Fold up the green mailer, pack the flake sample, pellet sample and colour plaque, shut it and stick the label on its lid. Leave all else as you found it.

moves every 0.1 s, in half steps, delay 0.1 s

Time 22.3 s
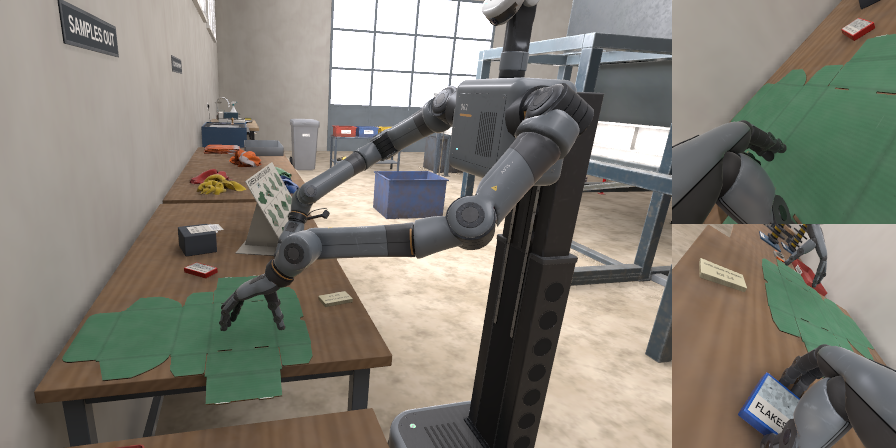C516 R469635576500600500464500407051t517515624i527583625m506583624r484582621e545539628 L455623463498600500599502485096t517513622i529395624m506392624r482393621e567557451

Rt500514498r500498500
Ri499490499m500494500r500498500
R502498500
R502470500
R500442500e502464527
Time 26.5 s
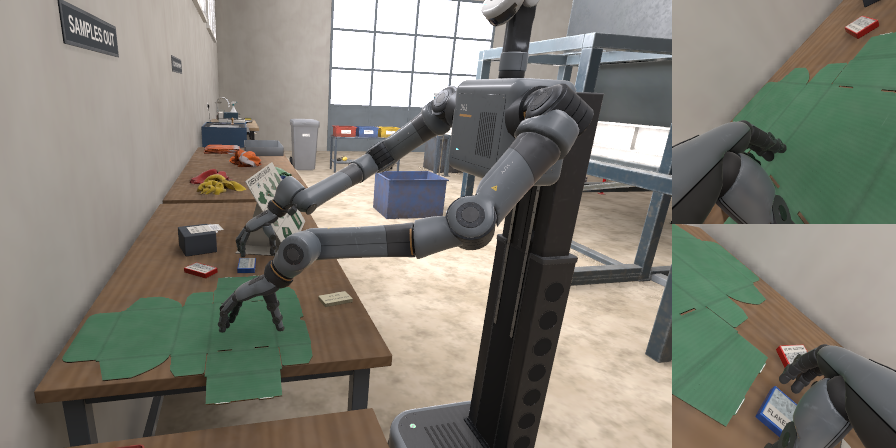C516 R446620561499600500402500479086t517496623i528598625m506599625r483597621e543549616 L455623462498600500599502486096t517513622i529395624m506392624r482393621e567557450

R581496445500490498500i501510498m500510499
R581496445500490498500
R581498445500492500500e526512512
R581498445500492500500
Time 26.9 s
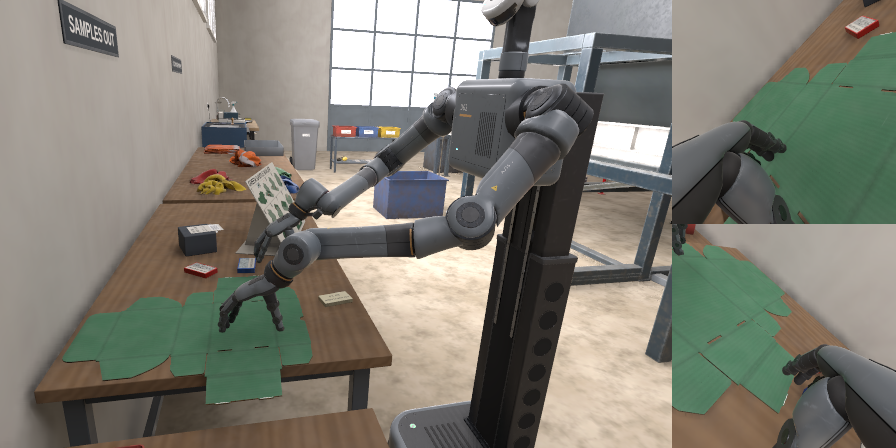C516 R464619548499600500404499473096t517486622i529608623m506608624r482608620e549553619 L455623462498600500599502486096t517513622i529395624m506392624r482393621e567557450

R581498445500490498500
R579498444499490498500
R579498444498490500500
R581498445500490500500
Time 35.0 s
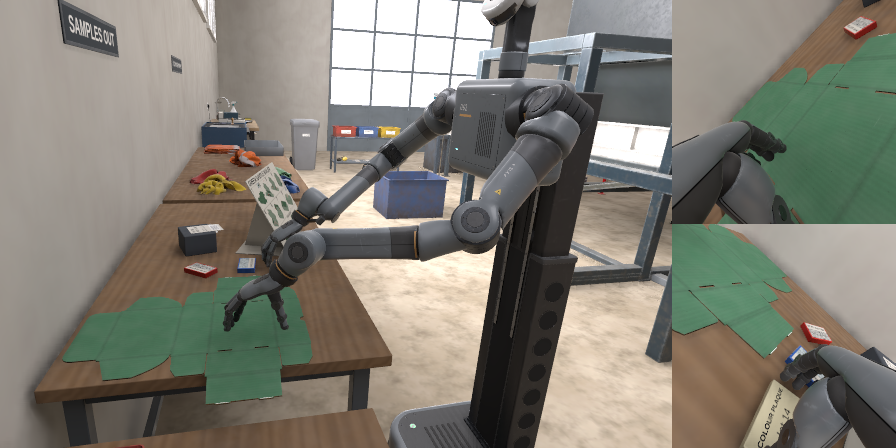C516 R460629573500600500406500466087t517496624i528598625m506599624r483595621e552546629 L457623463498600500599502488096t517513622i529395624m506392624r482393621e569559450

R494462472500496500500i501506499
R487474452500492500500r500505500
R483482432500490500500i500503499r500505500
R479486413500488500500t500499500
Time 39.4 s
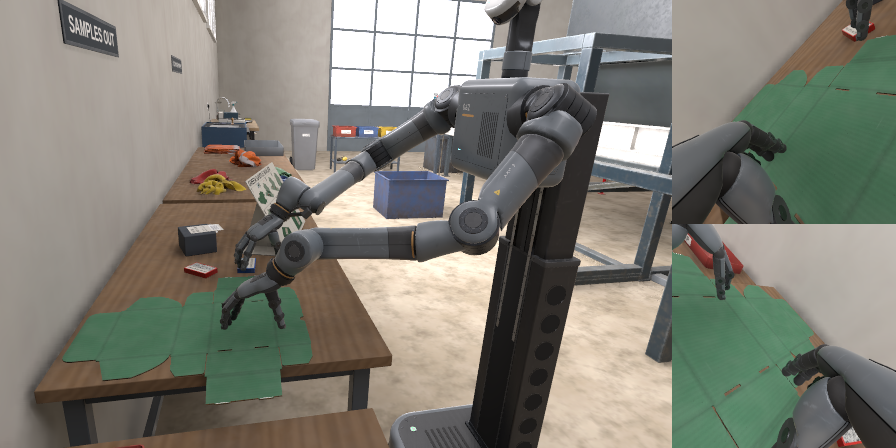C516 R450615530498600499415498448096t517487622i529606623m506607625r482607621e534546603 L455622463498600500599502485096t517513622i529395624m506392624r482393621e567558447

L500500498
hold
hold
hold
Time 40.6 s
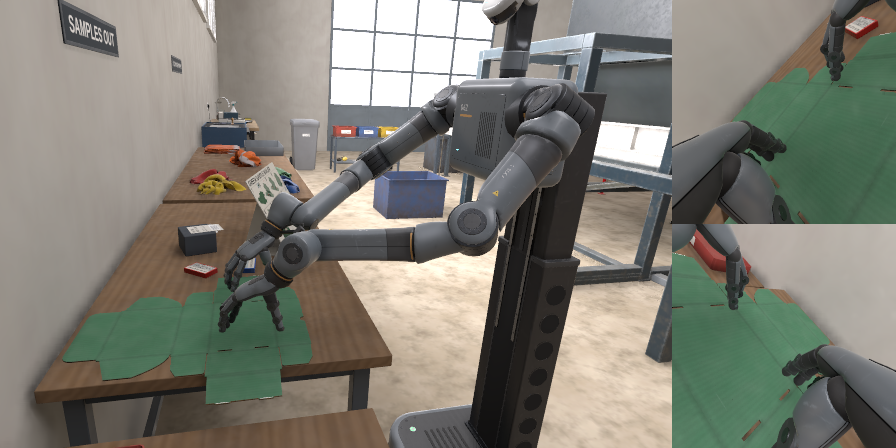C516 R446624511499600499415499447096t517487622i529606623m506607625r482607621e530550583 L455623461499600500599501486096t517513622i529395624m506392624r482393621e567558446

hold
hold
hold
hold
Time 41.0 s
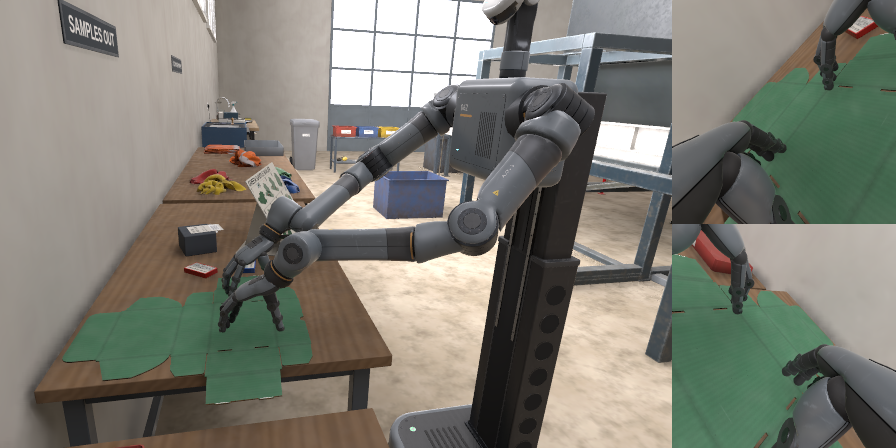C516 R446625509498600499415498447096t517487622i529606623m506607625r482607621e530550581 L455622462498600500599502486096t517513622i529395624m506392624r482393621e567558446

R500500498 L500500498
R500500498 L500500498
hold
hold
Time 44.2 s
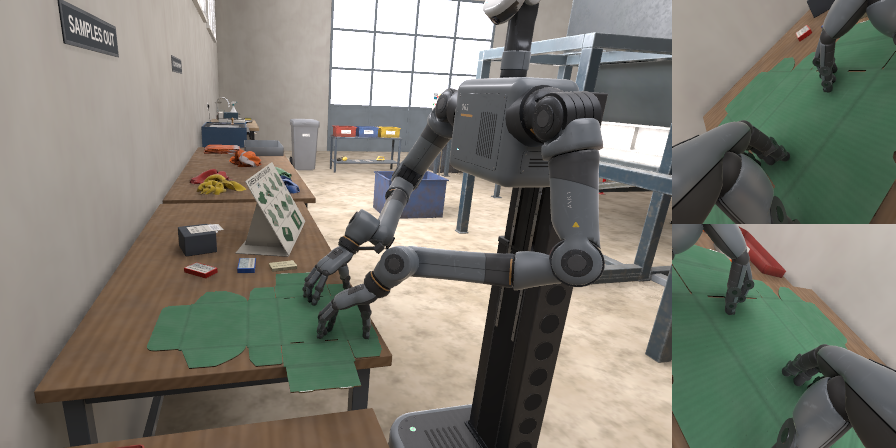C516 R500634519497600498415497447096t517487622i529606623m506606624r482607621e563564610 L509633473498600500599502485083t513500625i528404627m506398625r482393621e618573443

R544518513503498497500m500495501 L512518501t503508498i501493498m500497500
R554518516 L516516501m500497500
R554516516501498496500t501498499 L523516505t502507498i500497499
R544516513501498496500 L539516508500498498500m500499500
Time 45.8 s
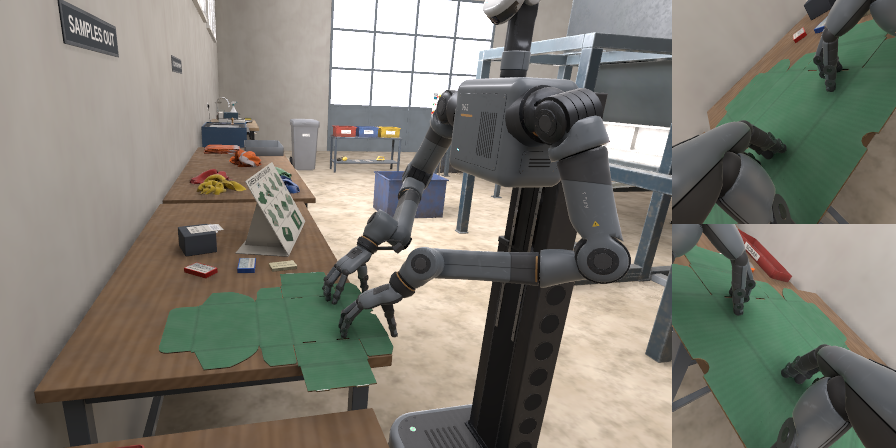C516 R513635522495600497417494445096t517489623i529603625m506609624r483601621e573564616 L523634476495600500599505488096t517512622i529395624m506391624r482393621e633571446

Lm500508501
hold
Lt500501499i500498499m500505500r500499500
R502514502497502505500t500505501i500501499m500498500r500503500 L507516495501500506500t500508496i501489495m500498497r499494497
R507526508488504518500t500496499i501509497m500504498r499511498 L514530493502502519500t500511494i501488494m500497496r499493495
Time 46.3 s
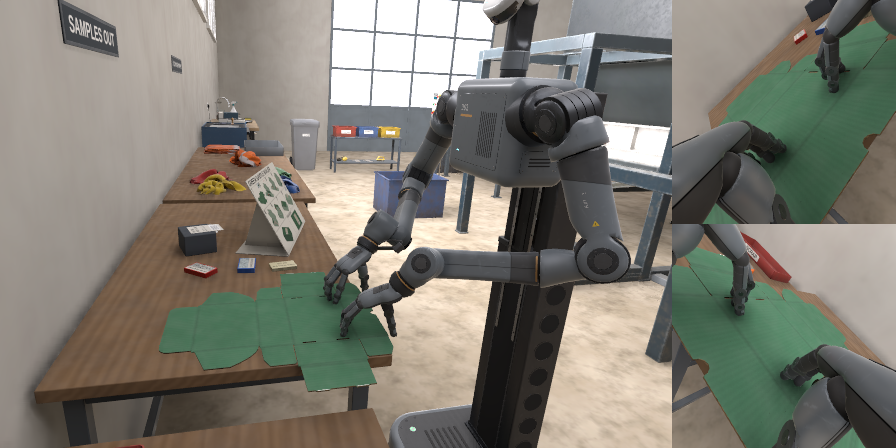C516 R513635522495600497417494445096t517490623i528600625m506606624r483597621e573564616 L523633477495600500599505488096t517512622i529395624m506396625r482393621e633571446

R516532512488504518500t500489496i501512495m500509497r498516496 L520532492502504519500i501489494m500493496r499493495
R520526510494502511500t500487494i501513493m500509496r499515495 L522526494502502511500i501492495m500490495r499495497
R519518508t500490495i501510494m500507497r499510496 L521518498501500504500i501495497m500493497
R521510507500500500500i501506495m500505497 L522510501t500501500i501496496m500496498
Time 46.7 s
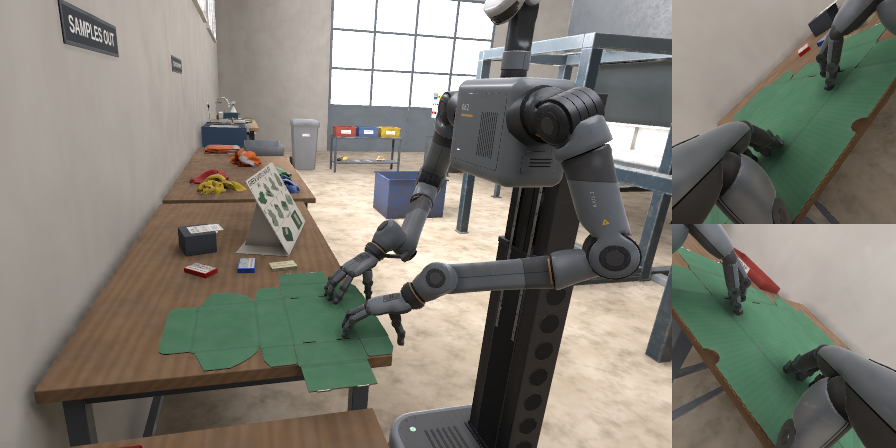C516 R516638523483598489417480448096t517481619i530612621m506615620r481612617e586567615 L525638476481598502597519486096t517522617i530386620m506385619r481385616e640570450

R527506506i501504496 L528504504i500496496
R531502507m500499499 L533502507i500497496
R523500505t500500499i500500499m500497500 L525502505i500501498m500501501
Ri500498502m500496501 Li500503501m500502502
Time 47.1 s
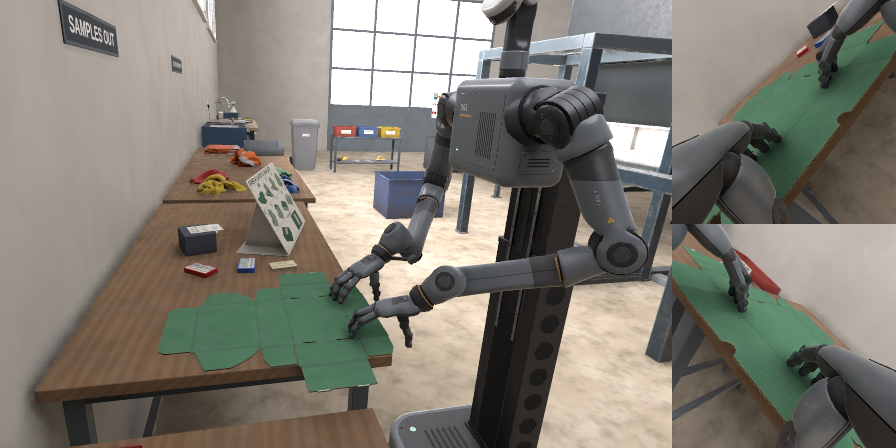C516 R522640525482598489417479448096t517477617i531619615m506621617r481617615e592566616 L532639477480598502597520486096t516523617i531380615m506380616r481383616e647568453

Ri500497503m500497502 L500502500i500504503
Rm500497502 Lm500503503
R500500500m500497502 L500502500m500503503
R500474500 L500474500m500504502
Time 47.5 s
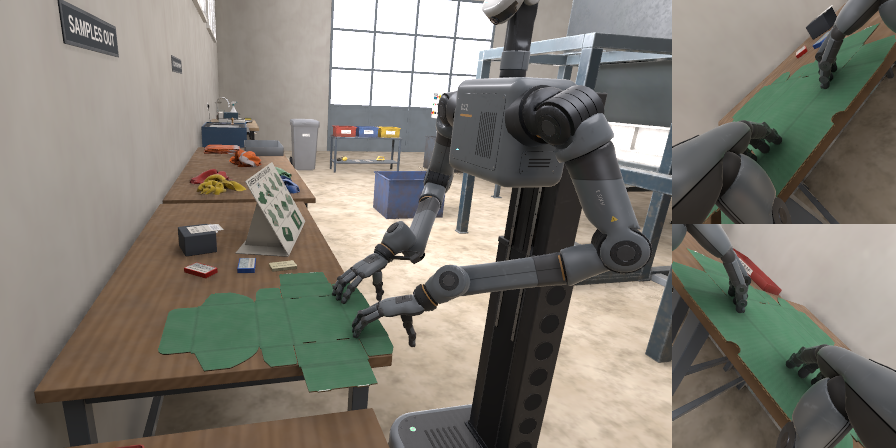C516 R522639525482598489417479448096t517478617i530617617m506618618r481617615e592566616 L532638477480598502597520486096t516523617i530383617m506381618r481383616e647567453

R500436500e479480530 L498438500
R500438500m500500501 L498440500m500501500e500486453
R502472500m500501500 L500472500m500499499e489488447
Le480488449
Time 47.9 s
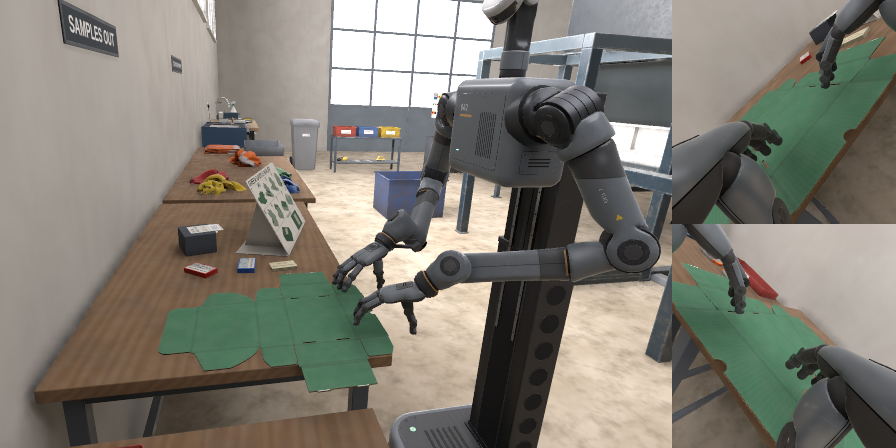C516 R522630525483598489417479448096t517478617i530616618m506616619r481617615e589563620 L532629477481598502597519486096t516523617i530384617m506384619r481383616e648565447

Lm500501501r500502501e478488448
R498494500t500493497i501505495m500506495r499506496 L500494500t500494503i499506504m500507505r501507504e484490462
R498484500t500488491i501511491m500512491r499506495 L500484502t500489506i499511507m500512506r501512505e492492478
R496486501500496500500t500487490i501511491r499510492 L500486502i499512506m500513504r501512504
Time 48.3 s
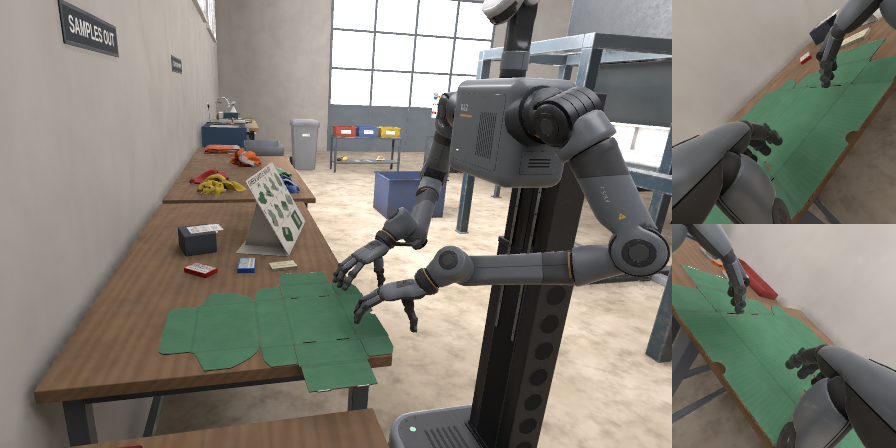C516 R522629525483598489417480448096t517476616i530617617m506618618r481618615e589563621 L532628477481598502597519486096t516522617i530385618m506385620r481386617e644563437

R494494501500494498500i501509493m500509493 L502494502500498502500t500495502i499513504m500513502r501511502
R487500501502490498500r499507494 L501498504501496504500i499510502m500511501r501510501
R481500502502484498500 L503500507501496504500t500495502i499509501m500512500r501513500
R477500503502480498500i500501499m500501499 L503500507499496506500t500491502i499511500m500511500r501512500
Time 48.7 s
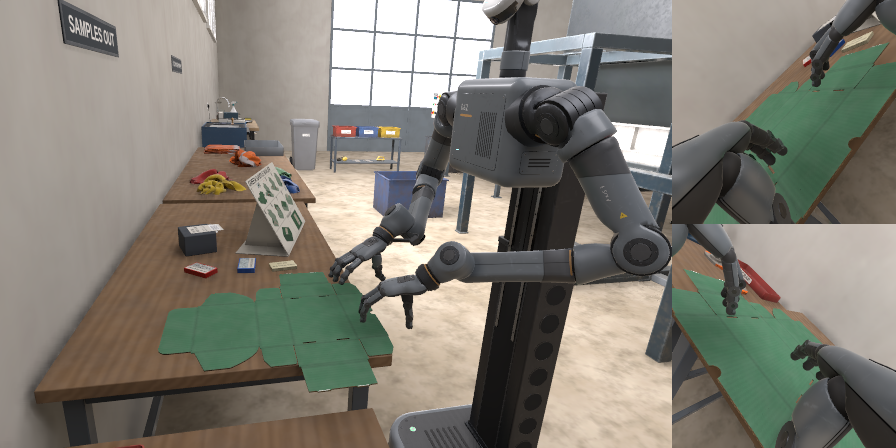C516 R521627525484598489419481444096t517463607i532629607m506630609r480628606e585561623 L532626478479598502597521488095t517513622i528401625m506401625r483400621e645563438

R472502504502476498500r500501499 L502500509498494508500t500491502i499511500m500511500r501512500
R466502505504472499500 L504500511500494508500t500491501i499510500m500512500r501512500
R462502504505468497500 L503500513500494508500t500490500i499511500m500512500r501512500
R458504505505466497500 L503500513500492510500t500489500i499511500m500512500r501512500
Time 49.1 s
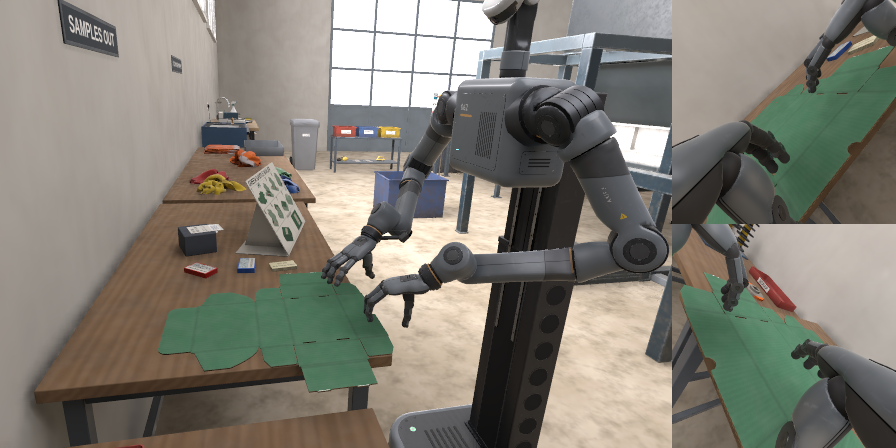C516 R515627526487598489431483430096t517463607i532630606m506631608r480631604e573556626 L533626480474597501596526492072t517503624i527414625m506415625r484416621e649564446

R458504505505464497500 L505502513499490512500t500490500i499511500m500506500r500505500
R460504506505464497500 L505500513498490512500t500490500i500505500m500505500r500504500e526498571
R458504505505464497500 L505500513498492510500t500490500i500504500e519496563
R458504503505464497500 L504500511500492510500t500490500e518494569
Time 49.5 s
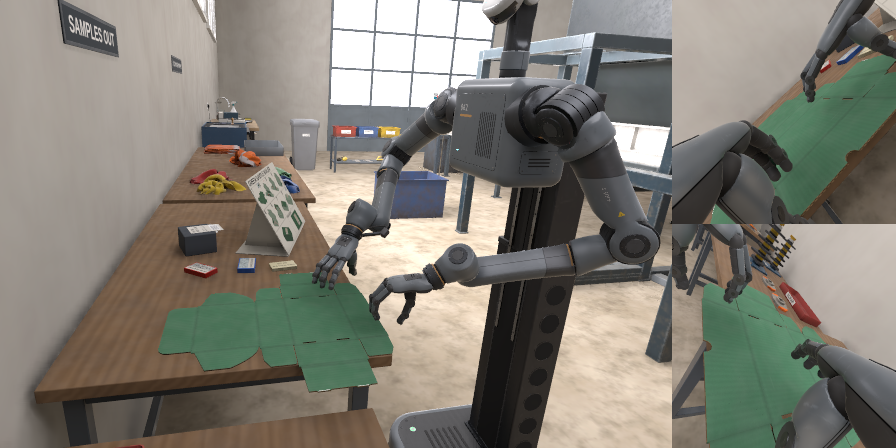C516 R506628527491599490452487413096t517463607i532630606m506631608r479631604e553544627 L533626483466594498594534498048t517490624i526426625m506426625r485426621e655564460

R458504503505464497500 L505502513500492510500t500499500i500503500e516490577
R460506504505464497500 L505504513500492510500t500492499i500506499m500503499e510492547
R458506505505464497500 L505502515500492510500t500496500i500500499m500500499e503496503
R456506505507464495500 L505502515500492510500i500498500m500499500e499502475
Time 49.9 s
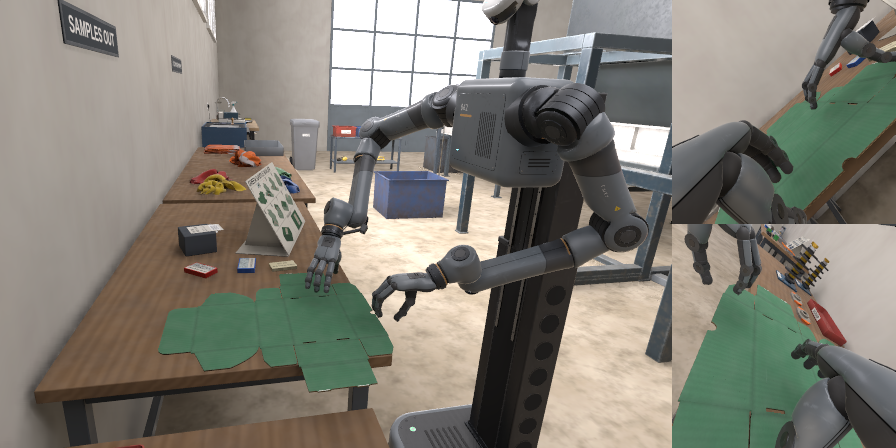C516 R496630528496600492482491402096t517463607i532630606m506631608r479631604e527523614 L534626486459591495591542505034t517481624i526431625m506429624r485427621e658562473

R454506505507464497500 L505502513499492512500t500499500e495504464
R454506505507464497500e453462402 L505502513499492512500e493506464
R458508505507464497500e471488414 L503500517501492513500e490506471
R472506506505476497500e487500446 L506500522501488516500
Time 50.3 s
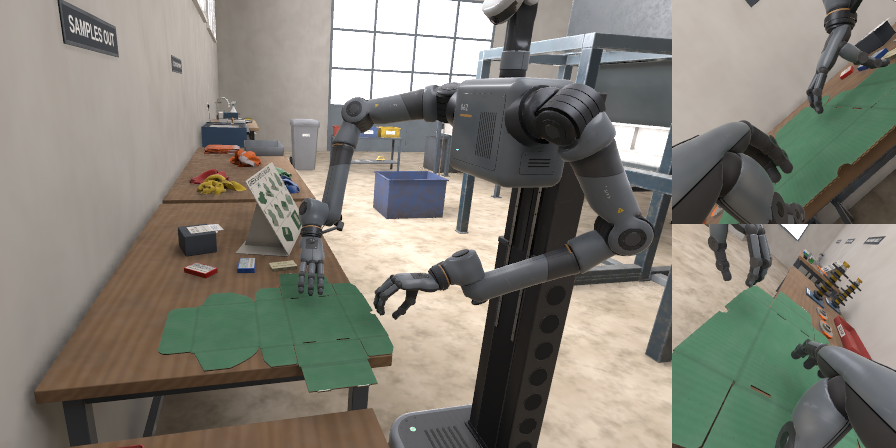C516 R487631529499600495506495400096t517463607i532630606m506631608r479631604e517513597 L535626488452587492587549509034t517479624i526428625m506428625r485427621e657563467

R491502502502490498500 L507500526500486518500
L506500520499490514500
R502500500 L502498509
L502500502
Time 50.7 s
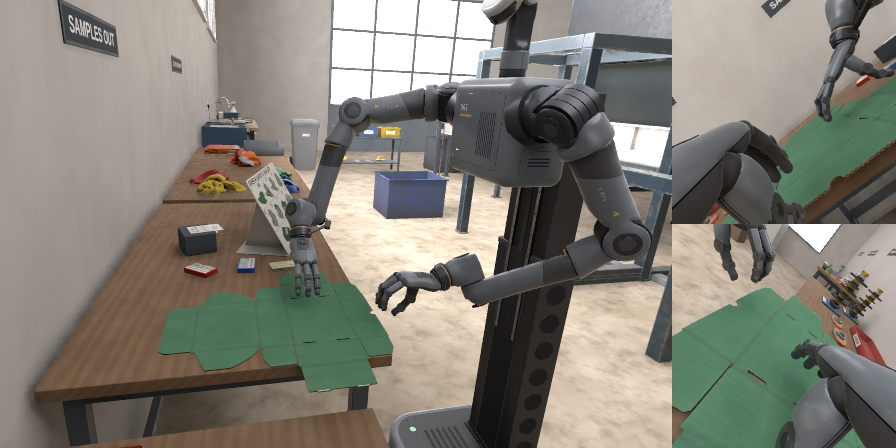C516 R483632530501600497517497402096t517463607i532630606m506631608r479631604e515513590 L536626493442581487579559517034t517479624i526428625m506428625r485427621e654565464

hold
hold
hold
hold
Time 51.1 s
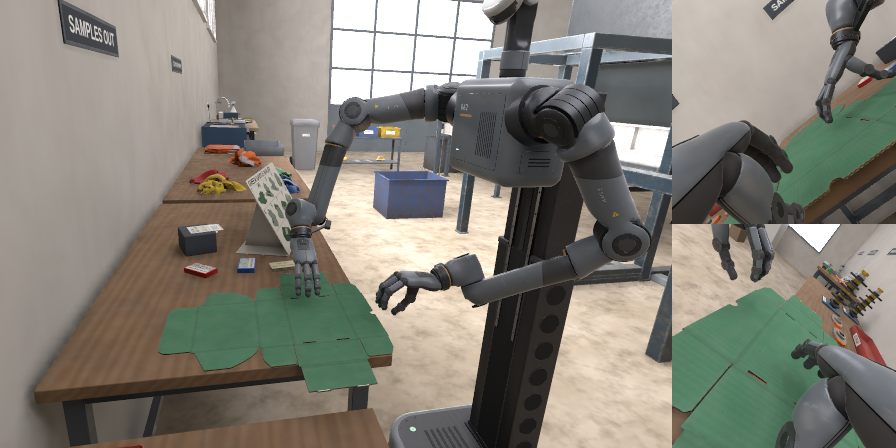C516 R483632530501600497517497402096t517463607i532630606m506631608r479631604e515513590 L536626493443581487579559517034t517479624i526428625m506428625r485427621e654565464

R502498502 L502498502
hold
R502500502
hold
R500500500
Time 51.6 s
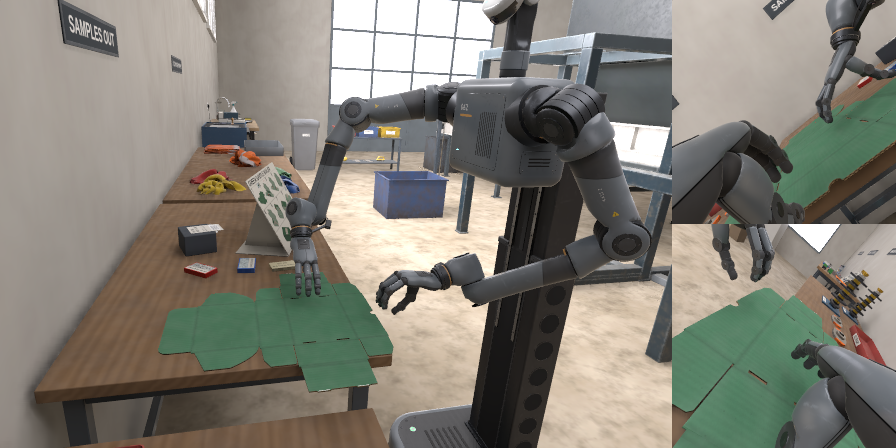C516 R484632531500600497517497402096t517463607i532630606m506631608r479631604e515513591 L536626493443581487579559517034t517479624i526428625m506428625r485427621e655565465

B502500500
B509500502
B518500504
B519500506
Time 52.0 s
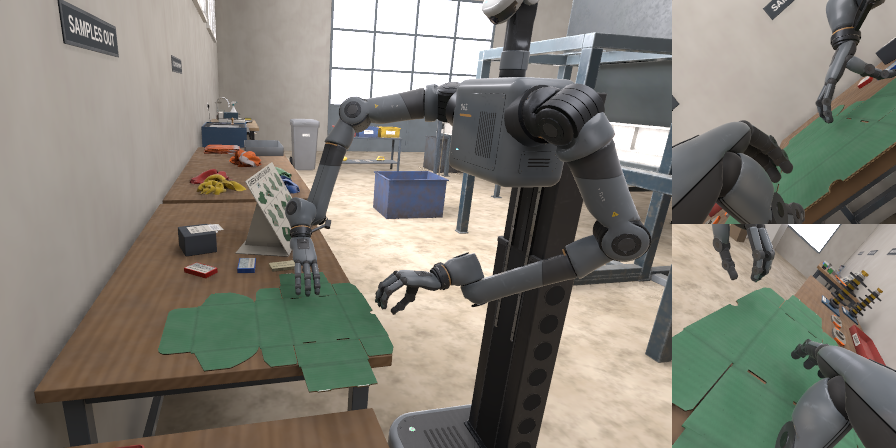C516 R482631530500600497517497402096t517463607i532630606m506631608r479631604e511513590 L534625493442581487579559517034t517479624i526428625m506428625r485427621e651565464

L492504498 B510500506
hold
hold
hold
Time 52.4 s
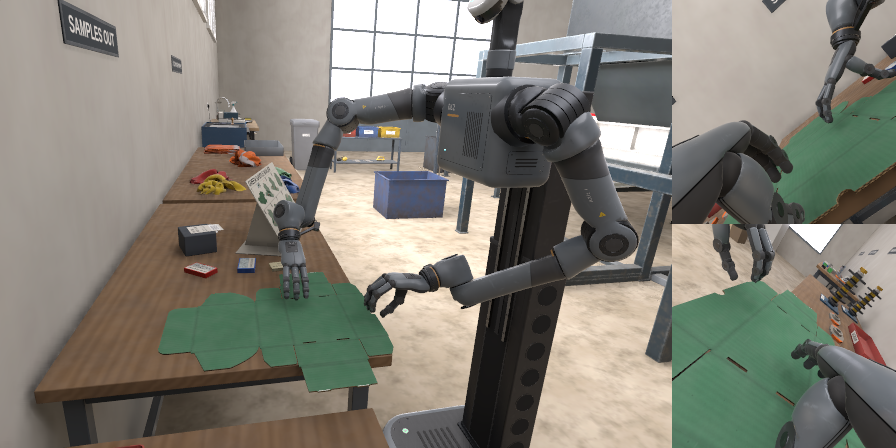C516 R476632527501600497519497402096t517463607i532630606m506631608r479631604e507513587 L529626491443581487579558518034t517479624i526428625m506428625r485427621e649565464

hold
hold
hold
hold
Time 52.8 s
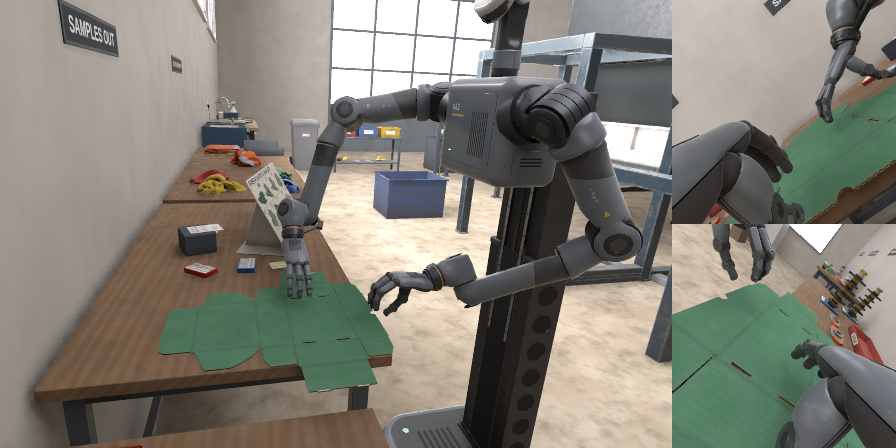C516 R477632528501600497518497402096t517463607i532630606m506631608r479631604e508513588 L530626491443581487579559518034t517479624i526428625m506428625r485427621e649565464

hold
hold
R495522497504500501500 L502522502500500498500
R491544496506500501500e505544485 L502544502501500496500
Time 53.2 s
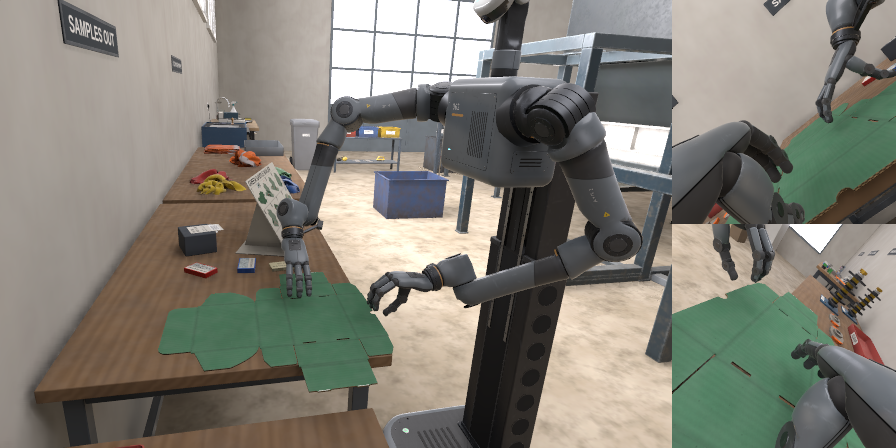C516 R477631528500600497518497402096t517463607i532630606m506631608r479631604e508513588 L530626491443581487579559517034t517479624i526428625m506428625r485427621e649565464

R495540497e508544492 L496546501
R498526500e507534497 L492540500
R502518500e506522499 L486522499
R503518503t499500500m500498501e504520499 L479508495
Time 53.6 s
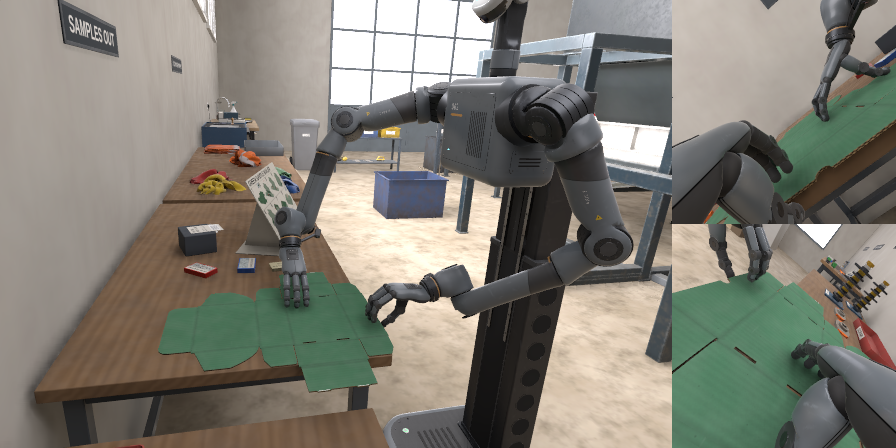C516 R476638527500600499518499402096t518463606i532630606m506633606r479631604e509521586 L530635491444582487580558518034t517479624i526428625m506428625r485427621e644568463

R502520500e505516497 L477502493
Re503514497 L480498496
Rm500497503 L488488497
L492474498
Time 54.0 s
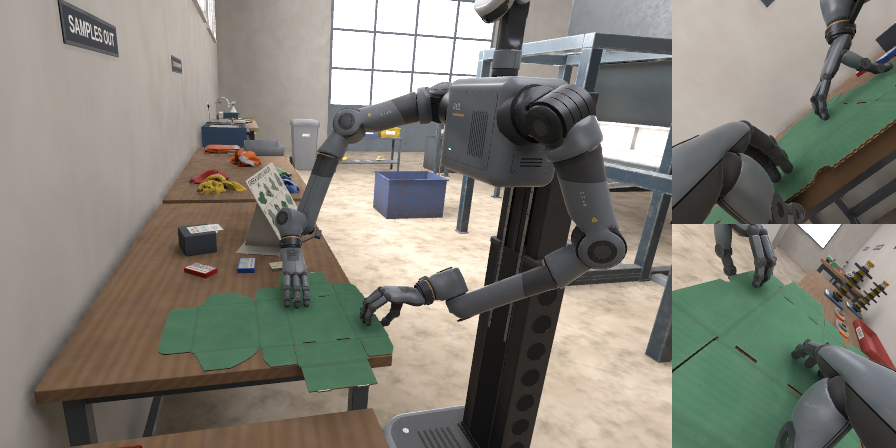C516 R476639527499600499518500402096t517463606i532630606m506633605r479631604e510522586 L526635491444582487580558518034t517479624i526428625m506428625r485427621e641569463

L488460497501500496500
Rm500496504 L481450494502500492500e519490525
L469446491503500486500t500497500e512492538
Rm500496505 L457448490504498480500e498498553
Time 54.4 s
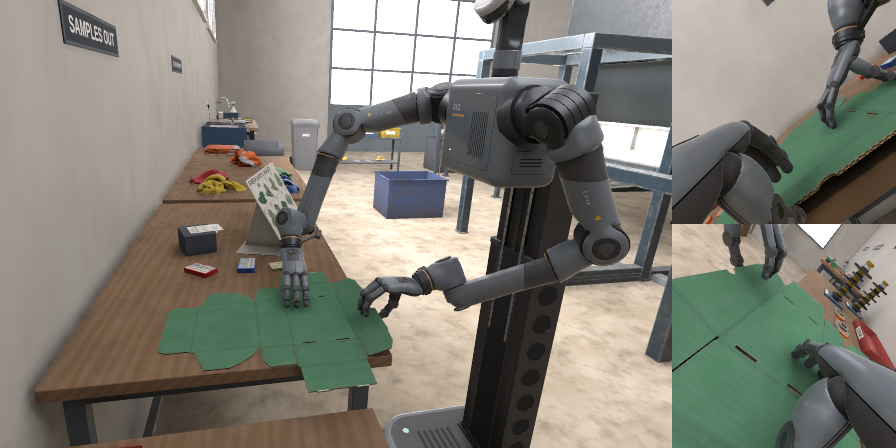C516 R476638527499600499518499402096t518463606i532630606m506633606r479631604e510522586 L524628490446583488581555518038t517482624i526428625m506428625r485427621e644568466

R503520503i500499501 L448456486505498477500t500494499e478508552
Rt498501501m500495505 L439468486506500473500t500492499e454522523
Rm500495504 L435482488507500471500t501491499e429534480
L433494489507502471500t501490499e409538449
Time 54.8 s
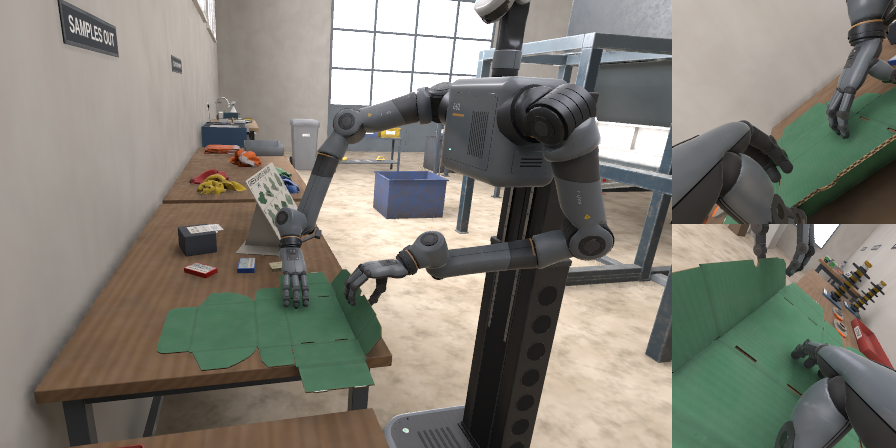C516 R476638527499600499517499402096t518463606i532630607m506633607r479631604e510522586 L515619488461592491589540521039t516483624i526428625m506428625r485427621e640570474

Rm500494504 L433508487506502473500t501490499e401530439
Rt497501501 L433518487504500474500t501491499e399522440
Rm500494504 L441528489503500478500t502492499e409512449
L451534491504500482500t502494499e423504458
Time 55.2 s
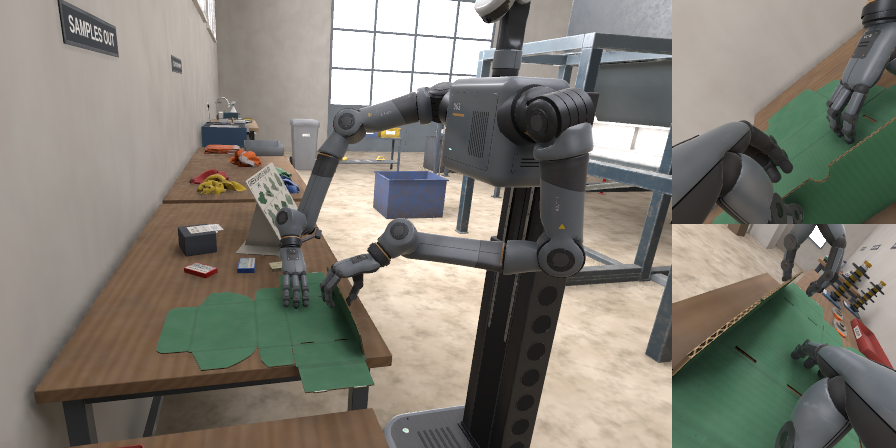C516 R476638527499600498517499401096t517463606i532629607m506632607r479631604e510522587 L501620485482598496596518521033t516477623i526428625m506428625r485427621e615577460

Rm500493504 L465530492503500488500e447500470
L479524493499498494500t503496499e468498478
L491514494498498498500t503496500
L501508496502500498500t503496500
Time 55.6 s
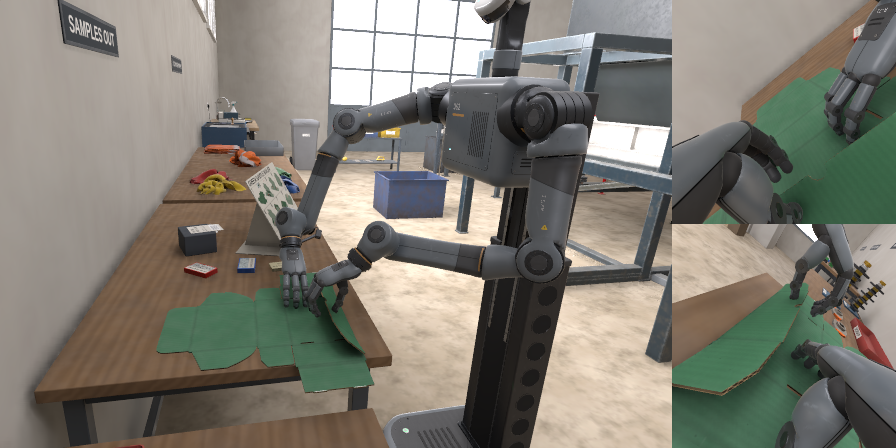C516 R476638527499600499517499401096t517463606i532629607m506632607r479631604e510522587 L495624484489599498597511521033t515477623i526428625m506428625r485427621e607576456

Ri500501499 L520496500511500498500t503496500
Rm500492504 L540484503517498498500t503498500
L551490503519498496500
L547502502520500494500t500501500i500503500m500503500r500503500
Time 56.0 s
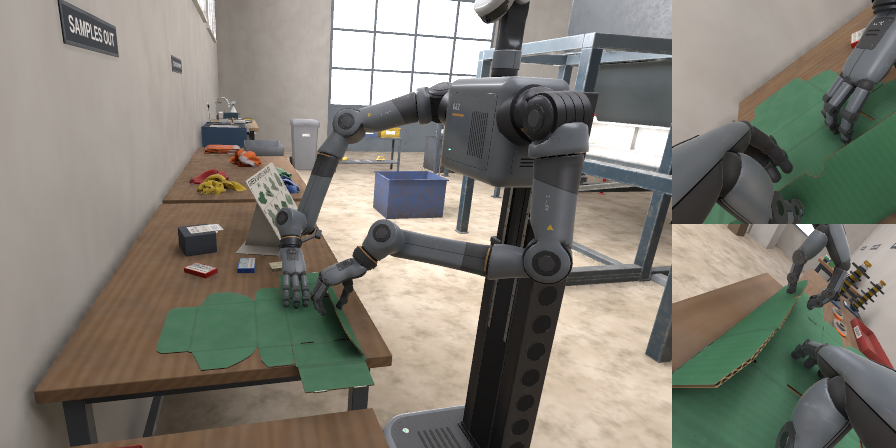C516 R476638527499600499517499401096t517463606i532630606m506632607r479631604e510522587 L500621485490599506597508522031t518475623i526428625m506428625r485427621e612576455

L533508501517502496500t498502500i499505500m500505500r500505500
Rm500491505 L521508499511502496500i499505500m500505500
L515508499509502498500i499506500m500505500r500505500
Rt497502501 L510506500506502499500t499501500i499506500m500505500r500505500
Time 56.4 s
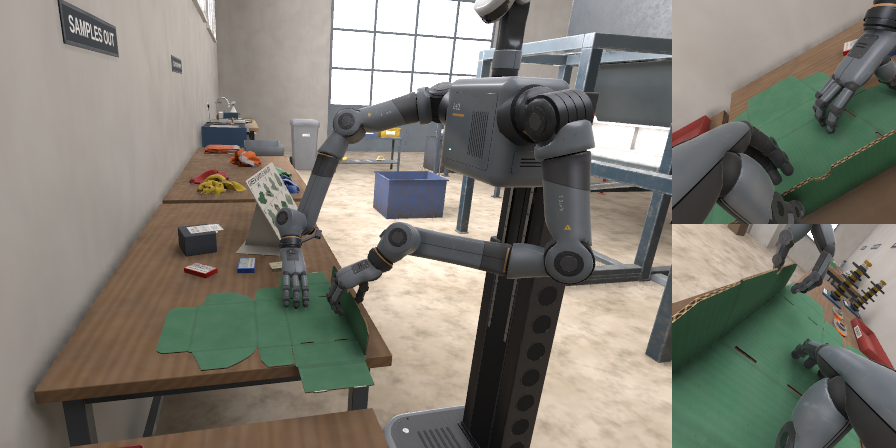C516 R476638527499600499517499401096t517463606i532630606m506632606r479631604e510522586 L509622486494598519598502521028t517477623i525433625m506433625r486432621e622574452

L510506500506502499500i499506500m500505500r500505500
Rm500490506 L508506500506504501500i499506500m500505500r500505500
L506508499504506501500i499506500m500505500r500505500
L502508498502506500500i499506500m500505500r500505500
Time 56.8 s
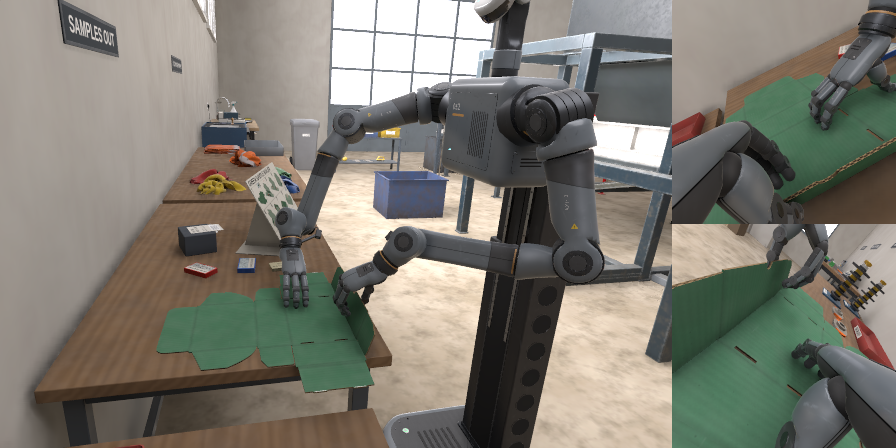C516 R476638527499600499517499401096t517463606i532630606m506632606r479631604e510522586 L512623487493597524598502519022t517478623i525440625m506439625r486438621e624573450

L500508500502506500500i499506500m500506500r500505500
L500508500502506500500i499506499m500506499r500505500
Rm500489506 L498506500m500506499r500505500
Lt500495500i500503499m500501500r500505500
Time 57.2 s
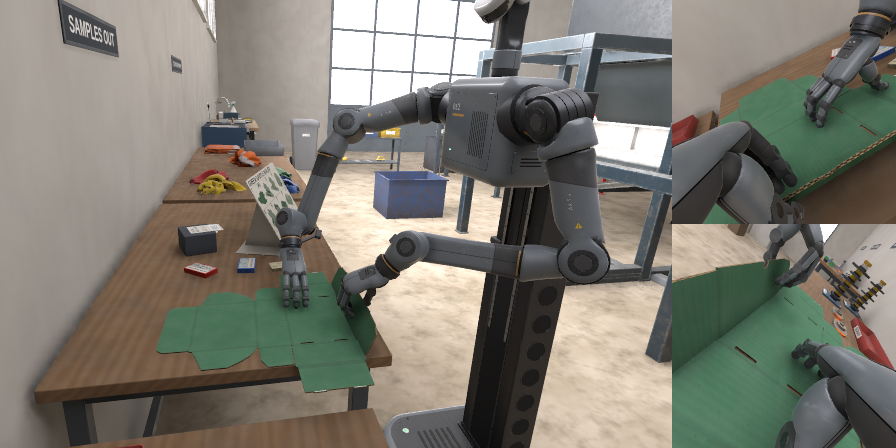C516 R476638527499600499517499401096t517463606i532630606m506632607r479631604e510522586 L513624487494597525599503514015t517478623i524447625m506446624r487444621e625573448

Lt501486498i499506498m500502499
Lt500493500i500500501m500502500
Rm500489507 Lt501494500i500501500m500501500r500504500
Lt501489497i500505497m500503499r500504500
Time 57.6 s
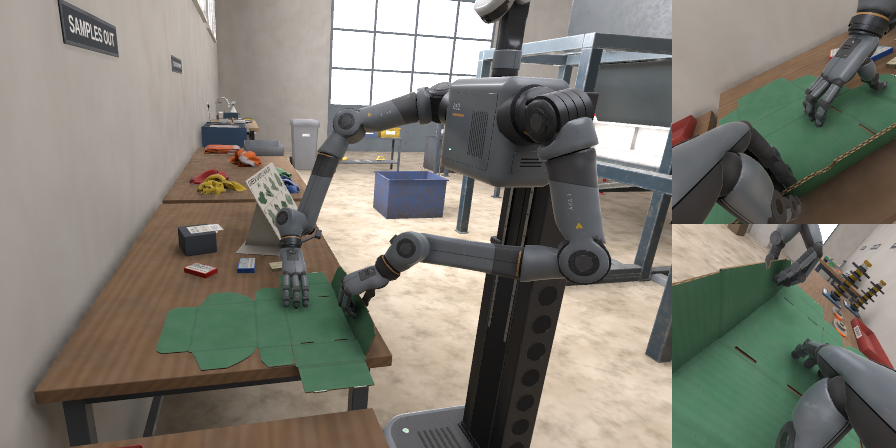C516 R476638527499600499517499401096t517463606i532630606m506632607r479631604e510522586 L513624487494597525599503514004t517470623i524450625m506448624r487448621e625573448

Rm500488507 L494504501t502479492i499511494m500505497
Rt496502501 L492504500t502479492i499511494r500504498
Lt503479492i499513494m500506497r500505498
Li499514495m500506498
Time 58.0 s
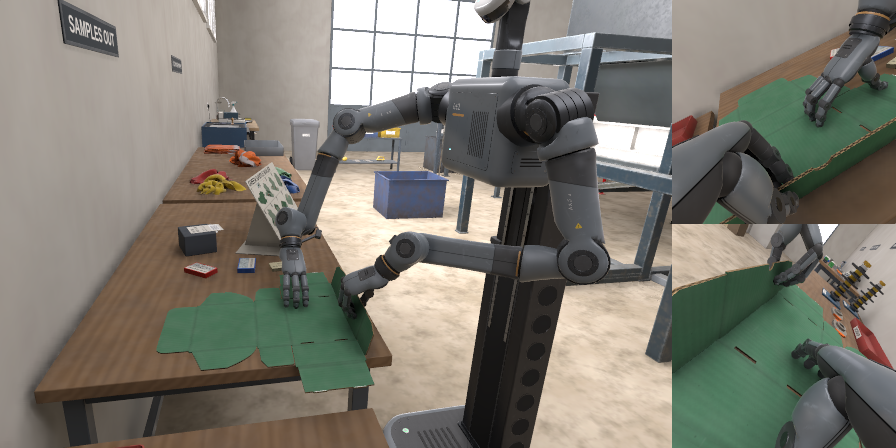C516 R476638527499600498517499401096t517463606i532630606m506632607r479631604e510522587 L513624487494597525599503514000t517466622i524451623m506450623r487451621e624573448

hold
Lt503479492
Rm500487506 L494508501r500505498
L484512498498502498500
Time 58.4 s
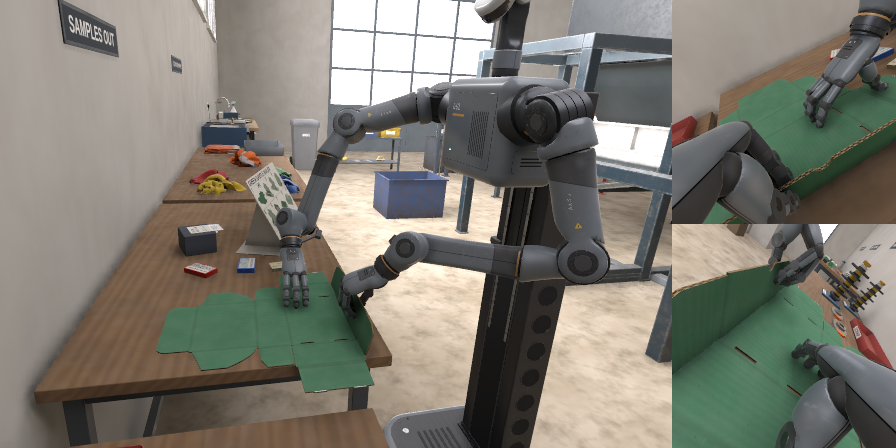C516 R476638527499600498517499401096t517463606i532630606m506632607r479631604e510522587 L512624487493596526599503514000t517467622i523453624m506452623r487452621e624573448

R503516505 L480514496
R503504505t497502501 L484516497500502498500
R501490504t498502502e498490510 L490518498
R495474505504498499500e495478511
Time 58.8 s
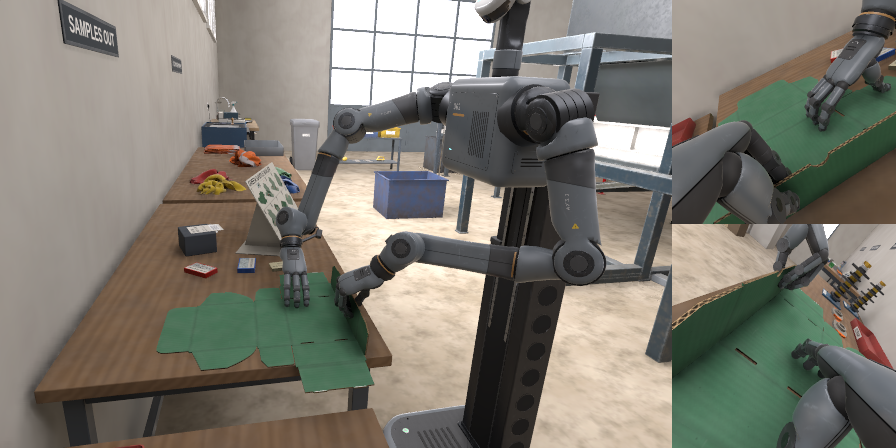C516 R476637527499600499518499402096t514464606i532630606m506626610r479631604e510521588 L509624486494596526599503513000t517467622i523453624m506453623r488454620e621573447

R476466507510500500500t503499500m500499501e492470498
R438472511518506502500m500509496e490480473
R416486516524510501500m500511495e493502457
R428494512520508500500t501499499e499512461
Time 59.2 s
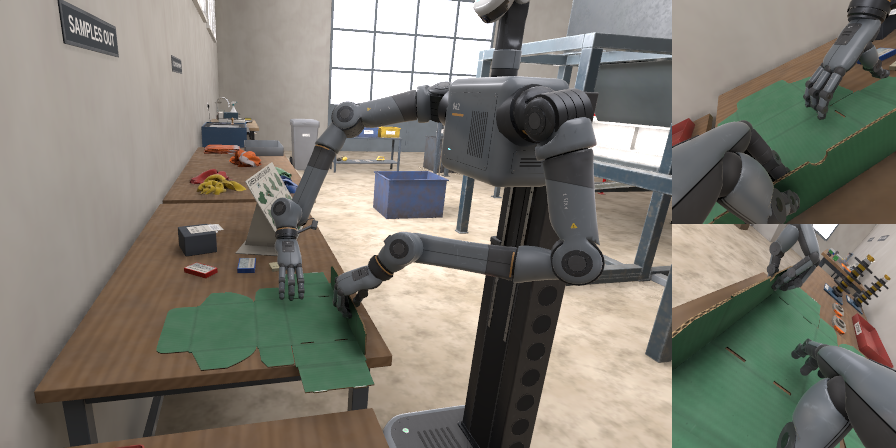C516 R467631530498600509515509401096t516464607i532630606m506625611r479631604e508518584 L509624486494596526599503513000t517467622i523453624m506453623r488454620e621573447

R453508510514504501500e503522470
R479524503m500501499e510536484 L502516500r500501499
R496532501e512542492 L500508500499500496500
R500526502e511532498 L498494500499500494500
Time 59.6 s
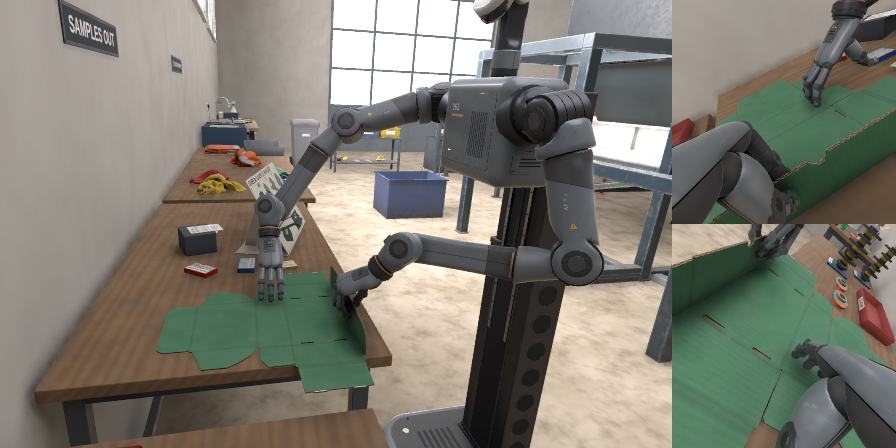C516 R459634532498598517512517402096t517463606i532630606m506631608r479631604e509525580 L509624486494596526599502513000t517467622i523453624m506453623r488454620e620573447

R498522502e511522498 L486476497501500488500
L469452493505500477500
L455440492507500467500
R500514498m500499503 L447440490508502463500
